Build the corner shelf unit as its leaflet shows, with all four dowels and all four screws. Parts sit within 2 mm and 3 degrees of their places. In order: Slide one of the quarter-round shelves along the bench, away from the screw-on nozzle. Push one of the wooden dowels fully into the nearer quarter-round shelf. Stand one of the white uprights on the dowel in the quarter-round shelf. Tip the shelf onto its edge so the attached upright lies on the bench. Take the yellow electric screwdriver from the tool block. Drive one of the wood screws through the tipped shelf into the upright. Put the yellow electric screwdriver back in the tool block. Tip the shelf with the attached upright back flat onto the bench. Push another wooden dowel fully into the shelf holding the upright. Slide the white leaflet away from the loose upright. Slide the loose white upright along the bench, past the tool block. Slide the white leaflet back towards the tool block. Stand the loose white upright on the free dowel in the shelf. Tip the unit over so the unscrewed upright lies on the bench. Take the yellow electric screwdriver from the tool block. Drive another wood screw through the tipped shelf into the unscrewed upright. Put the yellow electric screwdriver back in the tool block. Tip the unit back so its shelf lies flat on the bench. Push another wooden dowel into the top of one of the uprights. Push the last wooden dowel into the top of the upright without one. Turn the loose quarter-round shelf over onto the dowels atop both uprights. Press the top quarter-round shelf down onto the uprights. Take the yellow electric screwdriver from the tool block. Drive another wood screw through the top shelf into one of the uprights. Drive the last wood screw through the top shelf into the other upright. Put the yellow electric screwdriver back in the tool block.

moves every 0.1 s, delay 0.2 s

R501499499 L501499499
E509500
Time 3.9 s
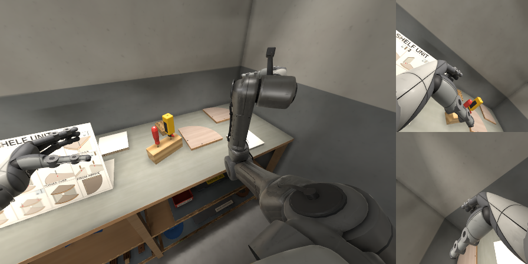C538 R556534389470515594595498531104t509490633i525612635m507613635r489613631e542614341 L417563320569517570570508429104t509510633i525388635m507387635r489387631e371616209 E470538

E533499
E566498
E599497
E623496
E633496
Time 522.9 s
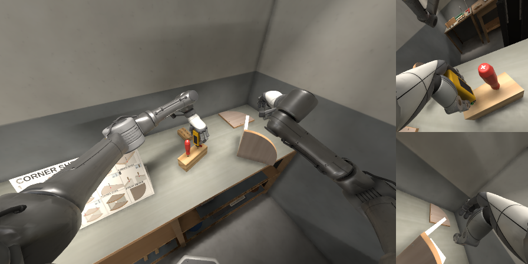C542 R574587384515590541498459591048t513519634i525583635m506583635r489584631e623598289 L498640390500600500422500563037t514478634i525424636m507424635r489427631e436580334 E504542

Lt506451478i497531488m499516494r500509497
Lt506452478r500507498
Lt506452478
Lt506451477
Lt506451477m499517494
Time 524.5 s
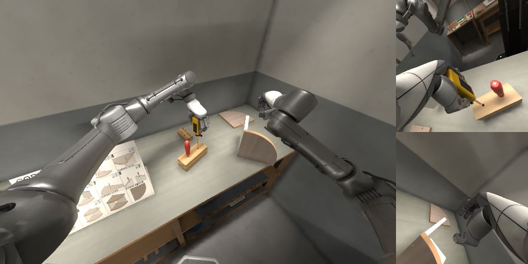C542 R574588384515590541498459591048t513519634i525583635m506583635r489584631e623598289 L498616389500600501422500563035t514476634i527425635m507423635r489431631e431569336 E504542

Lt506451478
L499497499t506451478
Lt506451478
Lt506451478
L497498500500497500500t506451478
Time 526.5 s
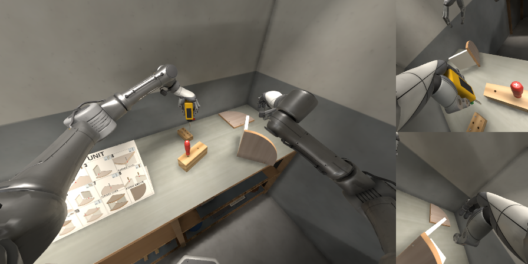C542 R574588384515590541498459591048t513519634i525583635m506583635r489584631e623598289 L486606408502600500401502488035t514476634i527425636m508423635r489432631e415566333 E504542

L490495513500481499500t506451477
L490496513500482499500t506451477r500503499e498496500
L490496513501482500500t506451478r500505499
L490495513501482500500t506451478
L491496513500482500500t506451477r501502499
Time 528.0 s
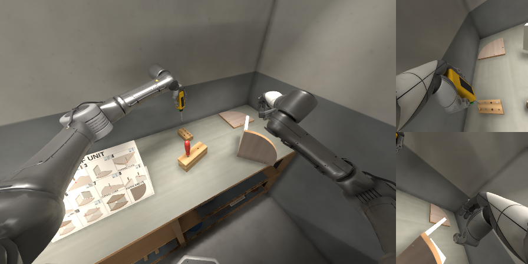C542 R574588384515590541498459591048t513519634i525583635m506583635r489584631e623598289 L471605433503600502460503409035t514476634i530426635m509423635r489432631e414567333 E504542

L499527499t509451477i489531487r500501500e508513500
L499516498t508451477r500499501e506508500
Lt509451477r500498501
L500498498t510450477i485530487r500497501
L500497498
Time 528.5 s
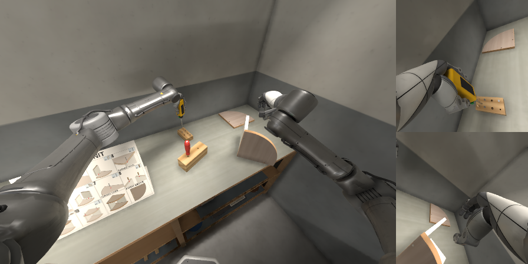C542 R574588384515590541498459591048t513519634i525583635m506583635r489584631e623598289 L470620435503600502467503406034t514476634i537429635m509422636r489435630e416573332 E504542

hold
Lt510451477r500501500
hold
L500497498
Li496532487r500498500
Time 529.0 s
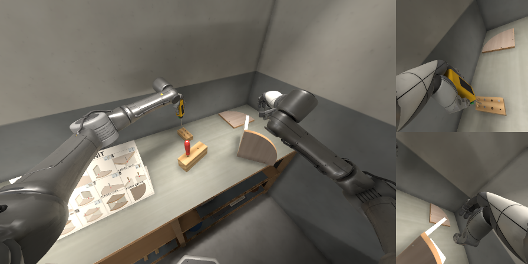C542 R574588384515590541498459591048t513519634i525583635m506583635r489584631e623598289 L470620435503600503467503406035t514475634i526425636m506423635r489434631e416573332 E504542

hold
hold
Li489532486r500505499
L500499498
L499503498500498500500
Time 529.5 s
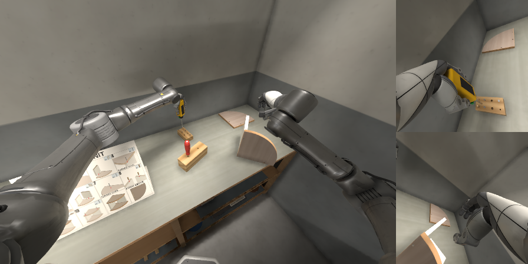C542 R574588384515590541498459591048t513519634i525583635m506583635r489584631e623598289 L470620435503600503467503406035t514476634i534427635m508422636r489432631e416573332 E504542

L499508498500497501500t511451477i493533486r500495501
L499511498500497501500
L499511498500497501500i496533487
L499512497499497500500i502531489r500495502
L499511497500497500500
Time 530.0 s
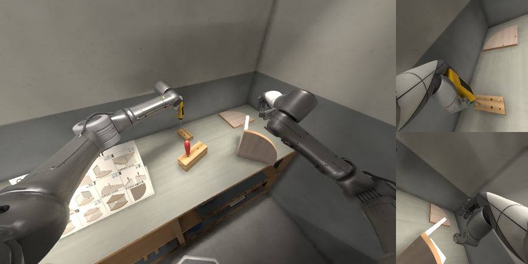C542 R574588384515590541498459591048t513519634i525583635m506583635r489584631e623598289 L470624435502600502470503404035t514475634i519424635m506423635r488436629e417575332 E504542

L499505498i500532488r500497501
Li496533487
hold
Lr500503499
L499498498i491533486
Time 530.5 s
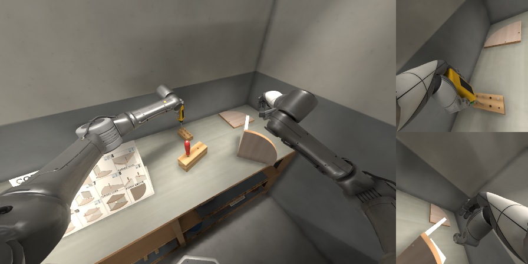C542 R574588384515590541498459591048t513519634i525583635m506583635r489584631e623598289 L469629435501600502474503404035t514475634i530426636m508422636r488433631e418578331 E504542

L499501498
L499503498t511451477r500499501
L500504498t511451477r500497501
L500504498
L500503498t511451477m498519492r500497501
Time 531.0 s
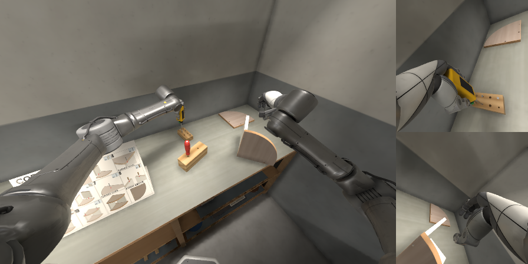C542 R574588384515590541498459591048t513519634i525583635m506583635r489584631e623598289 L469630435501600502474503404035t514475634i529426636m508423636r488434630e418579331 E504542

L499504498t511451477r500501500
L499504499499500500500
hold
L499502498t511451477r500498500
L499500498
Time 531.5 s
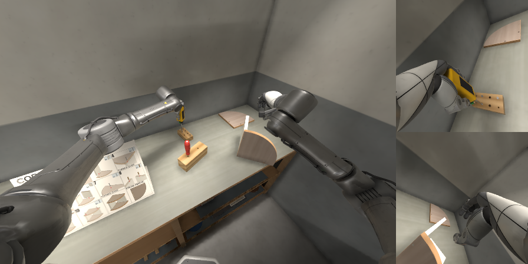C542 R574588385515590541498459591048t513519634i525583635m506583635r489584631e623598290 L469630436501600502474502404035t514475634i529426636m508423635r488433631e419579332 E504542

L499496498t512451477
L500491498t512451477r500504499
L500483498t512451477r500506498
L499477498t512451477r500504499
L499472498t512451477r500497501
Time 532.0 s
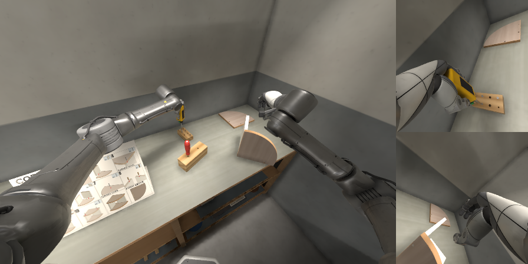C543 R574588384515590541498459591048t513519634i525583635m506583635r489584631e623598289 L469629435501600501473502404035t514475634i529426636m508423635r488433631e419578331 E504542

L500468498t512451477r500495502
L500465498t512451477r500495501e501480505
L500463498t513451477r501500500
L499465499t513451477r500503499
L500470498t513451477r500506498
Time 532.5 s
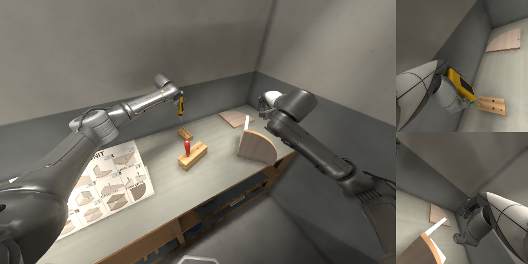C542 R574588384515590541498459591048t513519634i525583635m506583635r489584631e623598289 L469611435501600502474502404035t514475634i529426636m508423635r489431631e416569333 E504542

L500479498t513451477r500502499
L500486498t513451477r500498501
L499493498t513451477
L499496499t513451477r500498501
Lt514451477r500499500
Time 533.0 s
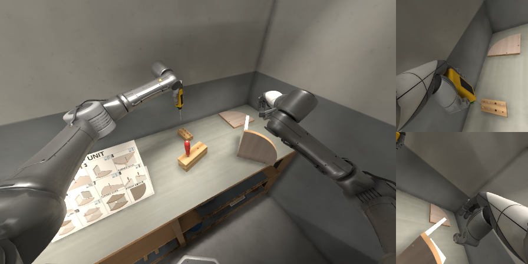C542 R574588384515590541498459591048t513519634i525583635m506583635r489584631e623598289 L470602435501600502473502404035t514475634i529426636m508423635r489434631e416565334 E504542

Lt514451477r500499500
L500499497t514451477
L499505498t514451477r500502499
L499513498t514451477r500503499
L499525499t514451477
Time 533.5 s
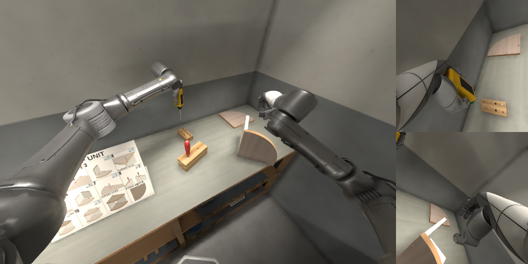C542 R574588384515590541498459591048t513519634i525583635m506583635r489584631e623598289 L470603435501600502473502404035t514475634i529426636m508423635r489432631e416565334 E504542

L499534499t514451477
L499538499t514451477r500498500
L498537499501499500500t515451477e507518497
L499528499t515451477r500499500e507512498
L499518498t515451477r500504499
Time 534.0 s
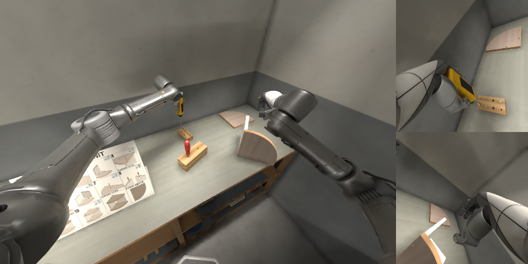C542 R574588384515590541498459591048t513519634i525583635m506583635r489584631e623598289 L469619435501600501474502404035t514475634i529426636m508423635r489434630e417572332 E504542

L500507498t515451477
Lt515451477
Lt515451477r500496501
Lt515451477r500494502
L499498498t516451477r500496502
